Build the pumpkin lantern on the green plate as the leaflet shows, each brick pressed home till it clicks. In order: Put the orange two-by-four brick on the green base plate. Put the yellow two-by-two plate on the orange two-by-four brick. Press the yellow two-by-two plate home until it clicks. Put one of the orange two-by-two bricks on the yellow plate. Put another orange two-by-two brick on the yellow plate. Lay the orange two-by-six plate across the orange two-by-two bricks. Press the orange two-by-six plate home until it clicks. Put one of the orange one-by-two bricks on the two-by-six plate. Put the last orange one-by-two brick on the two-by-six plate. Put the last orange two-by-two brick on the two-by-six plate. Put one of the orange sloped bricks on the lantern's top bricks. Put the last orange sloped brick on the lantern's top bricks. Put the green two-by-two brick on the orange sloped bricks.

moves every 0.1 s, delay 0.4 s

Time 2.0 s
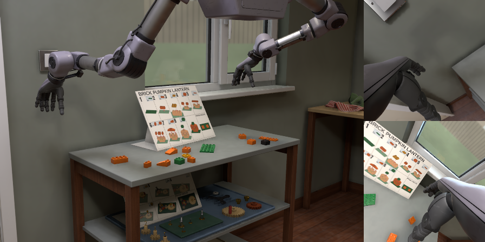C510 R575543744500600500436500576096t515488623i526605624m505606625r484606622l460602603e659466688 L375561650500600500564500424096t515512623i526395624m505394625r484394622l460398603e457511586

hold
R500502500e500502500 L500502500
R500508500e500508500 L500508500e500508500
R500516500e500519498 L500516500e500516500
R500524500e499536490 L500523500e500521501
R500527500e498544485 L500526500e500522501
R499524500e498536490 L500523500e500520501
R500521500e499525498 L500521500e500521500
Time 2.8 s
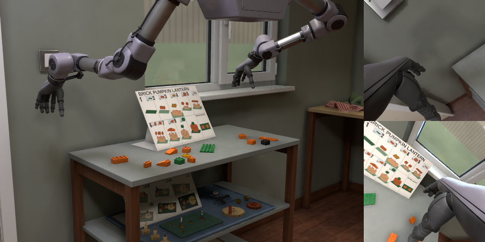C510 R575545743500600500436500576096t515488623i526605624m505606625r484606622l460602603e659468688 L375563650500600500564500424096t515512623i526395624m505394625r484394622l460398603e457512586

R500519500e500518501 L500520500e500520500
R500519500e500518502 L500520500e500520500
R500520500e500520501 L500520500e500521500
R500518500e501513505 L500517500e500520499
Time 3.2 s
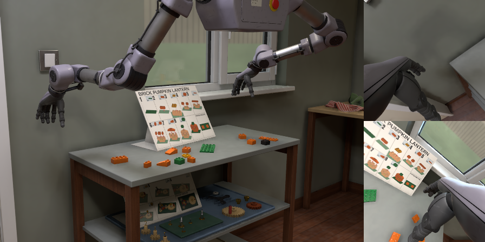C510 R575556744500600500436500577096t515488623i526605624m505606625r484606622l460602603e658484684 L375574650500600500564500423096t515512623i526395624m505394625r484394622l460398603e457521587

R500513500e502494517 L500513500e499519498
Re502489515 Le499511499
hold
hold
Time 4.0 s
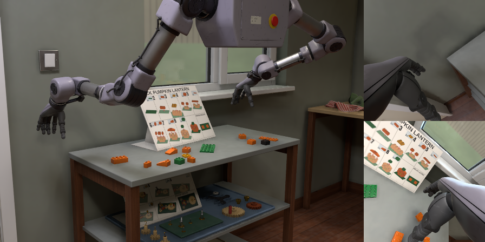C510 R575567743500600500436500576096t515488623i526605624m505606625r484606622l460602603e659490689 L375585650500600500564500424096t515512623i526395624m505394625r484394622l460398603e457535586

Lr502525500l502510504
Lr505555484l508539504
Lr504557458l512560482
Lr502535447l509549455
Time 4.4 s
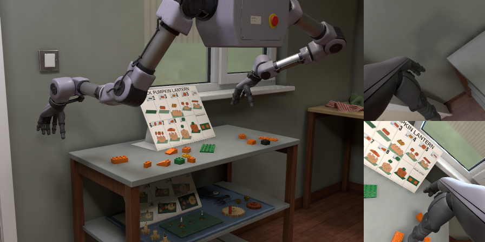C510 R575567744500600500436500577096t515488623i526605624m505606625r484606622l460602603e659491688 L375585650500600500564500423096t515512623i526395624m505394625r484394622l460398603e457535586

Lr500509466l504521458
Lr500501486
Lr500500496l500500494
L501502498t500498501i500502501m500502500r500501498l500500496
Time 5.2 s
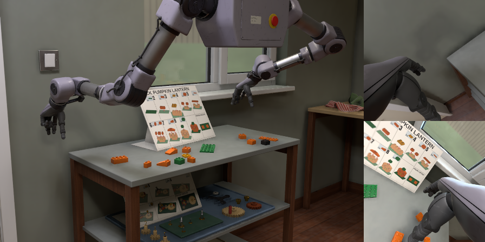C510 R575567744500600500436500576096t515488623i526605624m505606625r484606622l460602603e659491688 L375585650500600500564500423096t515512623i526395624m505394625r489460567l473463562e457535586

L513528480500508500500t500490500i499510500m500510500
L509519486500506500500t500490500i499510500m500510500
L505510493t500489500i499510500m500511500
Lt500489500i499510500m500511500
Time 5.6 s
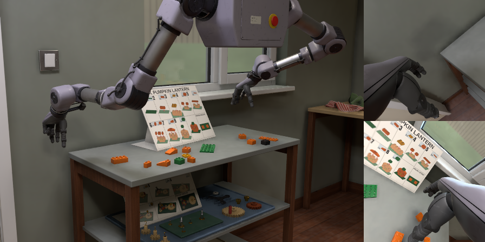C510 R575567744500600500436500576096t515488623i526605624m505606625r484606622l460602603e659491688 L379594644500600500557500418082t515502625i525406626m505405625r489460566l473463560e459536581

Lt500495500i500502500m500502500r500500499
Lt501481497i499509499m500509498r500500497l500500498
Lt500501500i500503500m500503500r500499500l500499500
Lt500501500i500502500r500500501l500500501 B498495500
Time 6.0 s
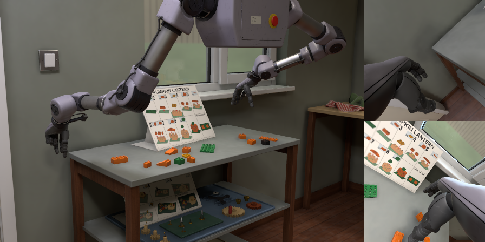C510 R575567744500600500436500576096t515488623i526605624m505606625r484606622l460602603e659491688 L382601639500600500551500414055t515488625i524418626m505418625r489460566l473463560e461538575

Ll500500501 B494484500
B489471500
B484459500
B480451500
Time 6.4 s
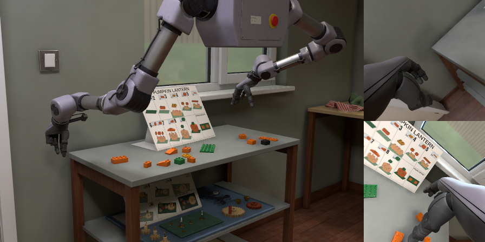C510 R575567744500600500436500576096t515488623i526605624m505606625r484606622l460602603e659492688 L382601639500600500551500414039t516479624i523425625m505425625r489460565l473462559e461538575

B478446501
B477442501
B478443500
B480448500
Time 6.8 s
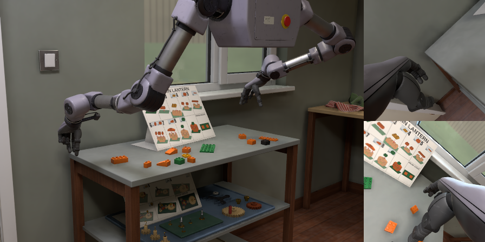C510 R589567748500600500436500577096t515488623i526605624m505606625r484606622l460602603e670492692 L396601644500600500551500414042t515482624i523425626m505425625r489460566l473462560e472538579

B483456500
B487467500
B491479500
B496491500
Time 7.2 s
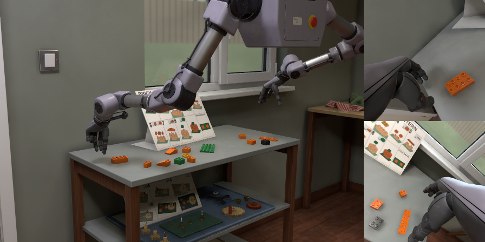C510 R614567757500600500436500576096t515488623i526605624m505606625r484606622l460602603e695492700 L422601652500600500551500414042t515482624i523425626m505425625r489460566l473462560e497538587

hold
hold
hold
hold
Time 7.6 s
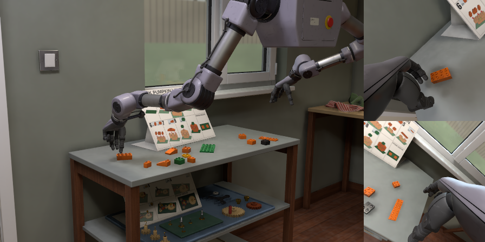C510 R627567761500600500435500576096t515488623i526605624m505606625r484606622l460602603e710491705 L435601656500600500551500414042t515482624i523425626m505425625r489460566l473462560e513538593

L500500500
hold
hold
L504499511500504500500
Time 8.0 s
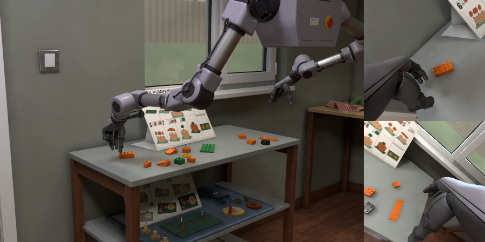C510 R627567761500600500435500576096t515488623i526605624m505606625r484606622l460602603e711492705 L434601656500600500551500414042t515482624i523425626m505425625r489460566l473462560e513538593

L509499523500509500500
L512499535500513500500
L514501538500515500500
L512504533500514500500
L508509522500511500500
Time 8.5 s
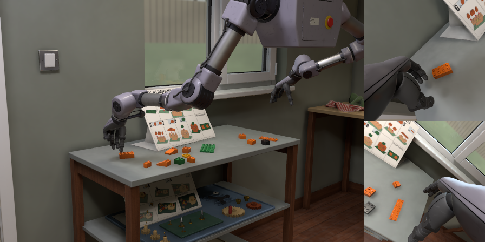C510 R627567761500600500435500576096t515488623i526605624m505606625r484606622l460602603e711492705 L436601659500600500548500412042t515482624i523425626m505425625r489460566l473462560e513538594

L504507511
hold
L500500499500500500500
hold
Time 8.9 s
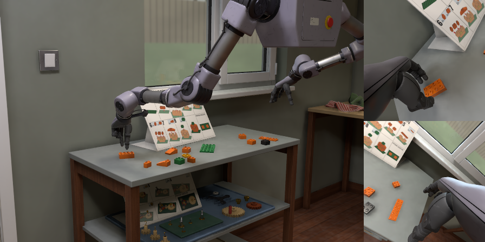C510 R627567761500600500436500576096t515488623i526605624m505606625r484606622l460602603e711492705 L441602673499600500529500404042t515482624i523425626m505425625r489460566l473462560e512536606

L500501500
L499508499
L499514499t500498500i500502500m500502500
L499517499t500495500i499506500m500505500
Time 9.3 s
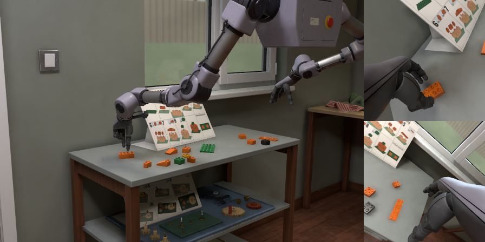C510 R627567761500600500435500576096t515488623i526605624m505606625r484606622l460602603e711492705 L441603675499600500526500403042t515482624i523425626m505425625r489460566l473462560e512535609

L500516499t500492500i499509500m500508500
L500509500t500491500i499506500m500505500
Lt500497500i499505500m500505500
Lt500494499i500505499m500504499
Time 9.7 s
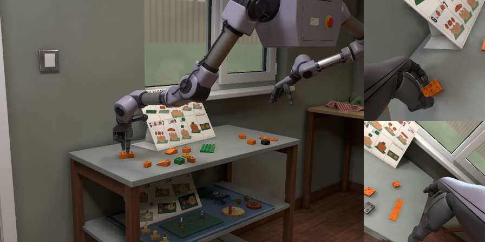C510 R627567761500600500435500576096t515488623i526605624m505606625r484606622l460602603e711492705 L441607675500600500526500403040t515481624i523426626m505426625r489460566l473462560e511535611

Lt502478493i499512496m500511495r500500498l500500498
Lt504463485i499519493m500517492r500500497
Lr500500497l500500497
Lt504464485i498520494m500518493r500500497
Lr500500497l500500498
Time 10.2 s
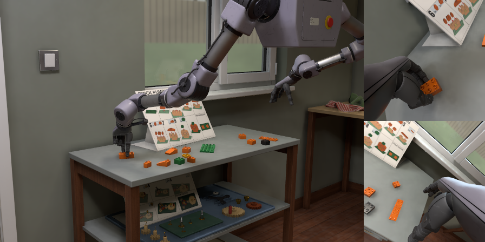C510 R627567761500600500435500576096t515488623i526605624m505606625r484606622l460602603e711492705 L441610675499600500526500403029t515476625i522433626m505432626r489460566l473462560e510534613

L500499500t504469488i499518494m500516494r500500497l500500498
L500490500t503472490i499516495m500514495r500500497l500500498
L500480500t503477493i499514496m500512496r500499497l500499498
L502478499500495500500t502480494i499512496m500510496l500499498
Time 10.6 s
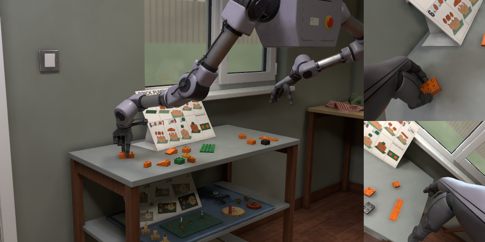C510 R627567761500600500435500576096t515488623i526605624m505606625r484606622l460602603e711492705 L441611675499600500526500403025t515474624i522433625m505433625r489460562l473462556e510534613

L506482499500488500500t502482495i499511497r500499498l500499498
L512488499500483500500t502483495i499510497m500508497r500499499l500499498
L514495499500481500500r500499499
L515499498500481500500t502479494i499511497m500510497r500498499l500499499
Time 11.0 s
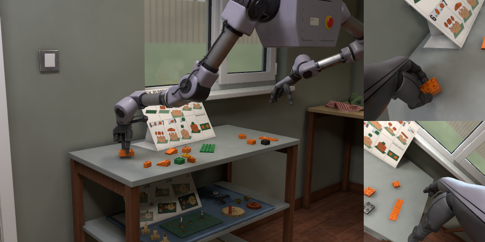C510 R627567761500600500435500576096t515488623i526605624m505606625r484606622l460602603e711491705 L441606675499600500526500403026t515474624i522433626m505433625r489460558l473462554e511535610

L515500498500481500500t503474492i499513496m500512496
L515501498500482500500t503472490i499515495m500513495
L514501499500484500500
L512501499500487500500t503473491i499514496
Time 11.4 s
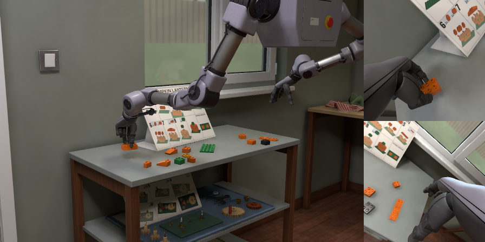C510 R627567761500600500435500576096t515488623i526605624m505606625r484606622l460602603e711491705 L445601674499600500547500412027t515475624i522434625m505433625r488458556l472461552e520540606

L508501499500490500500
L504500499
L501500500t503475492m500512495
hold
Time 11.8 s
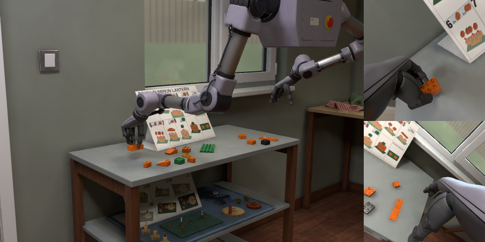C510 R627567761500600500435500576096t515488623i526605624m505606625r484606622l460602603e711492705 L452601673500600500569500427026t515474624i522434625m505433625r488457556l472460551e531544605

Lt503477493i499513496m500511496
Li499512496m500510496
Lt503478493 B499494500
B498484500
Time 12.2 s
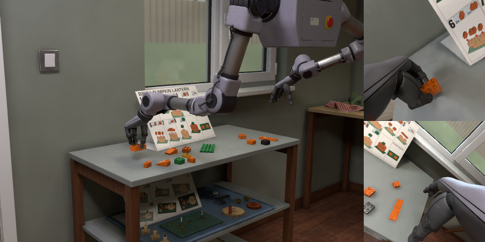C510 R627567761500600500435500576096t515488623i526605624m505606625r484606622l460602603e711492705 L454601673500600500575500434026t515474624i522434626m505433625r488457556l472460551e534545605

Lt502476492m500511496 B496472500
Lt502474492i499514496 B495461499
Lt502474491m500512495 B494451499
B493444500
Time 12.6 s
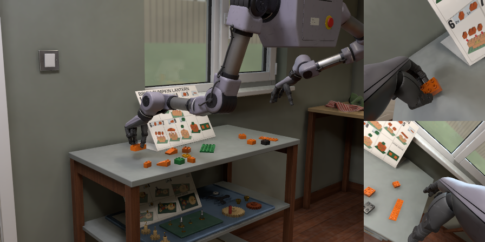C510 R627567762500600500435500576096t515488623i526605624m505606625r484606622l460602603e711492706 L454601673500600500575500434026t516474624i522434625m505433625r488457556l472460551e535545606

B492439500
B491437499
B491436499
B491437500
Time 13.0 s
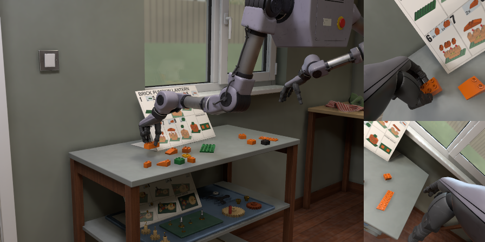C510 R643567772500600500436500577096t515488623i526605624m505606625r484606622l460602603e725492714 L470601684500600500575500434026t515474624i522434625m505433625r488457556l472460551e548545615

B492441500
B493447499
B494454499
B495464500
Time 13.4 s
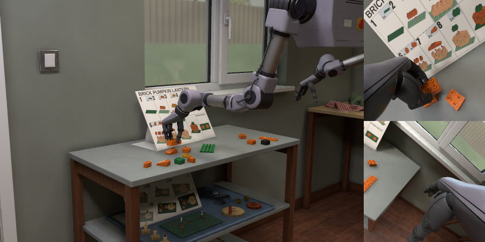C510 R668567787500600500436500577096t515488623i526605624m505606625r484606622l460602603e748492729 L495601699500600500575500434026t515474624i522433625m505433625r488457556l472460551e571545630

B496474500
B498486500
hold
hold
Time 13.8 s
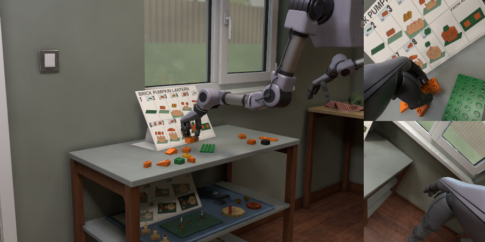C510 R687567799500600500436500577096t515488623i526605624m505606625r484606622l460602603e769492741 L514601711500600500575500433026t515474624i522433625m505433625r488457556l472460551e591545642

hold
hold
hold
hold
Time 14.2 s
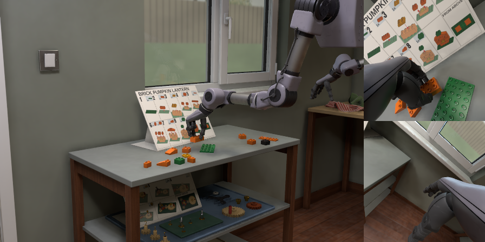C510 R691567801500600500436500577096t515488623i526605624m505606625r484606622l460602603e775491745 L518601714500600500575500433026t515474624i522433625m505433625r488457556l472460551e598545646

L503500499500497500500
L506500499500493500500
L510500499500489500500
L511499498500486500500t503475492m500512496
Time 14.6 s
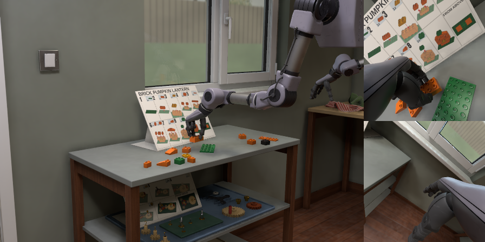C510 R691567801500600500436500577096t515488623i526605624m505606625r484606622l460602603e775492745 L518601714500600500575500433026t515474624i522433625m505433625r488457556l472460551e598545646

L513500498500483500500
L514501498500482500500
L514501498500482500500
L514501498499482500500
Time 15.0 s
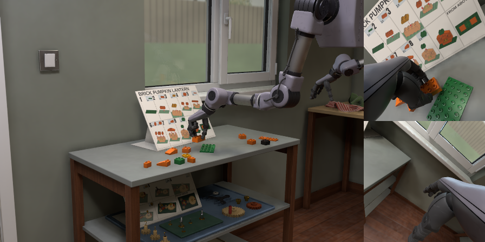C510 R691567801500600500436500577096t515488623i526605624m505606625r484606622l460602603e775492745 L521601713500600500582500443026t515474624i522433625m505433625r488457556l472460551e601546647

L512503498499484500500t503476492i499513496m500511495
L510505498500486500500
L507508499500490500500
L503510499499494500500
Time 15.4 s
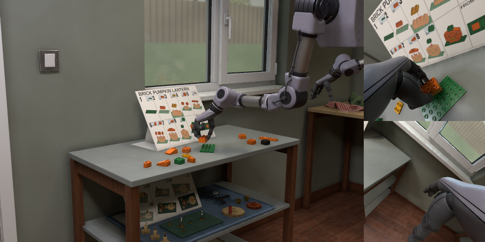C510 R691567801500600500436500577096t515488623i526605624m505606625r484606622l460602603e775492745 L527601712500600500595500467026t515474624i522433625m505433625r488457556l472460551e609547649

L501507500
L500502500500499500500t503474492i499514496m500512496
hold
hold
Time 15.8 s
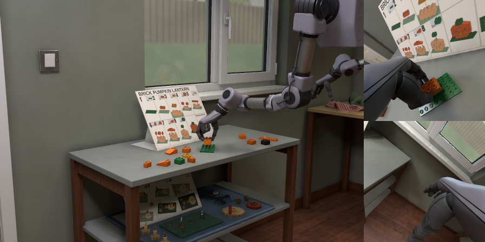C510 R691567801500600500436500577096t515488623i526605624m505606625r484606622l460602603e775492745 L531604712500600500599500485026t516474624i522433625m505433625r488457556l472460551e614546652

hold
Lt502476492
L499500500
hold
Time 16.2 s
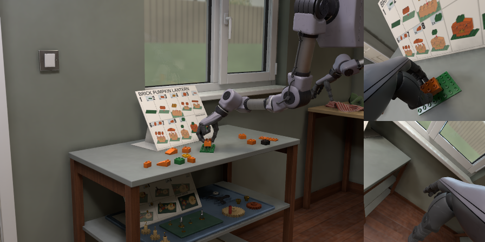C510 R691567801500600500436500577096t515488623i526605624m505606625r484606622l460602603e775492745 L531605712500600500599500487026t516474624i522433625m505433625r488457556l472460551e614546653

Lt502477493i499513497m500511496
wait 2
Lt502478493i499512496m500510496
L500502501t502479494
L500504503500501500500t502480494i499511496
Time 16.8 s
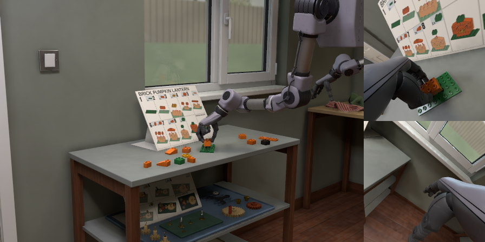C510 R691567801500600500436500577096t515488623i526605624m505606625r484606622l460602603e775492745 L530605712500600500599500487026t515474624i522433626m505433625r488457556l472460551e614546653

L500506503500502500500t502479494
L500506502t502477493i499512497
L500504500t502475492i499513497m500511496
L500503500t503474491i499514496m500512495
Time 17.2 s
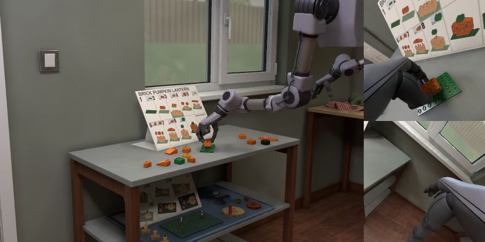C510 R691567801500600500436500577096t515488623i526605624m505606625r484606622l460602603e775492745 L530605712500600500599500487026t515474624i522434626m505433625r488457556l472460551e614546653

L500504500t504463485i498520493m500518493
L501504500t505460482i498522492m500519492
L501504499t505458480i498524491m500521491
L502505498
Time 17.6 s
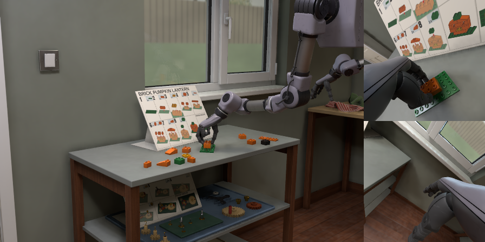C510 R691567801500600500436500577096t515488623i526605624m505606625r484606622l460602603e775492745 L530607713500600500599500485026t515474624i522433626m505433625r488457556l472460551e613546653

L502507498
L503510497
L504513497
L505517495
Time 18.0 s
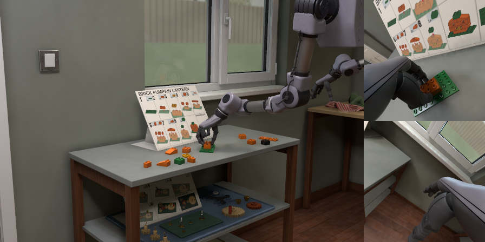C510 R691567801500600500436500577096t515488623i526605624m505606625r484606622l460602603e775492745 L530608713500600500599500485025t515474624i522434626m505434625r488457556l472460551e613546653

L506517495
L507516494
hold
L505515496
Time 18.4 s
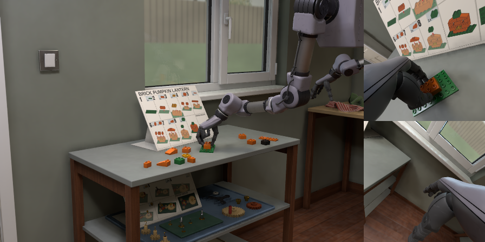C510 R691567801500600500436500577096t515488623i526605624m505606625r484606622l460602603e775492745 L530609713499600500599501485025t515474624i522434625m505434625r488457556l472460551e613546653

hold
L506515495
hold
hold
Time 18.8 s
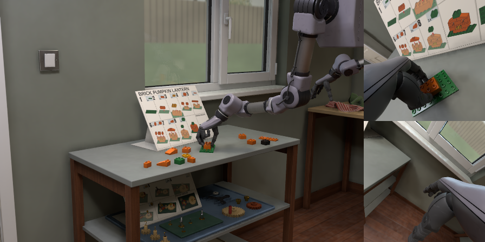C510 R691567802500600500436500577096t515488623i526605624m505606625r484606622l460602603e775492745 L530609713499600501599502485025t515474624i522435625m505434625r488457556l472460551e614546653

L504510497
L502505498t504467488i499517495m500516494
L501502499t501488497i500506498m500506498
L500501500t500501500i500500499m500501500
L500501500i500499500m500500499
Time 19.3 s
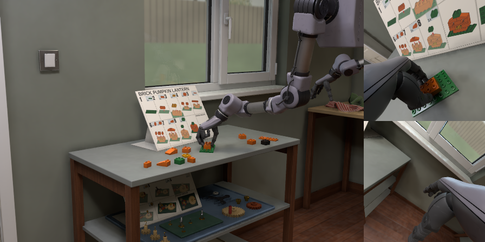C510 R691567802500600500436500577096t515488623i526605624m505606625r484606622l460602603e775492745 L530609713499600501599501485025t515474624i522435625m505434624r488457556l472460551e613546653

Lm500499499
Lt500499500i500499501m500499500
L501499500t500502499i500498500m500497500
L501492500t500506500i501493500m500493501r500501503l500501502
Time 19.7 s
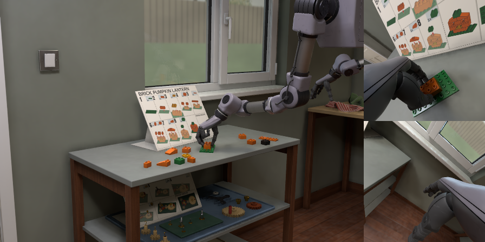C510 R691567801500600500436500577096t515488623i526605624m505606625r484606622l460602603e775492745 L530609713500600500599500485029t515477624i522434625m505434625r488457556l472460551e613546654

L499483499t500505500i501494500r500503506l500502505
L495476494500498500500t500501501i500497500r500503507l501502505
L491475488500496500500m500500501r500501506l500501505
L490480485500495500500m500501500r500500504
L491487487500496500500l500500502
